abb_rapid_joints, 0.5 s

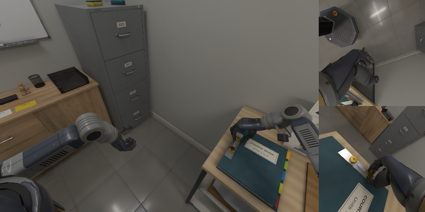R joints 51 65 -65 57 91 -83 -71, 561 -308 47, 0 0 -100, 35 94 0, 20, tips 15 29 125, 24 64 126, 6 64 126, -10 40 66, -21 39 59. L joints 77 66 -92 124 61 -75 -154, 446 217 102, 83 -34 -43, 43 -9 90, 47, tips 15 -16 124, 21 -78 125, 4 -78 125, -13 -78 122, -28 -80 109. Torso joints 527. Base. Camera 116 16 596, 73 14 -66, 19 -98 0
T_ROB_R: MoveAbsJ [50.9,65.4,-64.9,57.1,90.7,-83.0,-71.4], vmax, fine, tool0;
T_ROB_R: g_MoveTo 19.6;
T_ROB_R: Set_thumb [14.8,29.3,124.8];
T_ROB_R: Set_index [23.8,63.5,126.0];
T_ROB_R: Set_middle [6.3,64.2,125.6];
T_ROB_R: Set_ring [-9.9,40.5,65.8];
T_ROB_R: Set_little [-21.4,39.5,59.3];
T_ROB_L: MoveAbsJ [77.5,66.2,-91.7,124.1,61.0,-75.2,-154.3], vmax, fine, tool0;
T_ROB_L: g_MoveTo 46.9;
T_ROB_L: Set_thumb [15.1,-16.0,124.4];
T_ROB_L: Set_index [21.1,-78.1,125.4];
T_ROB_L: Set_middle [4.1,-77.9,125.5];
T_ROB_L: Set_ring [-12.6,-78.2,121.8];
T_ROB_L: Set_little [-27.7,-80.2,109.0];
Set_torso [527.2];
Set_base [0.0,0.0,0.0];

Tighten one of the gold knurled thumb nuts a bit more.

T_ROB_R: g_MoveTo 0.7;
T_ROB_R: Set_thumb [19.4,64.9,108.8];
T_ROB_R: Set_index [20.5,43.3,118.4];
T_ROB_R: Set_middle [5.1,47.2,117.2];
T_ROB_R: Set_ring [-9.9,40.5,61.1];
T_ROB_R: Set_little [-20.4,39.5,55.9];
T_ROB_L: g_MoveTo 46.8;
T_ROB_L: Set_thumb [15.3,-16.5,124.4];
T_ROB_L: Set_index [21.2,-78.3,125.4];
T_ROB_L: Set_middle [4.2,-77.4,125.7];
T_ROB_L: Set_ring [-12.6,-78.0,121.7];
T_ROB_L: Set_little [-27.8,-80.7,109.0];
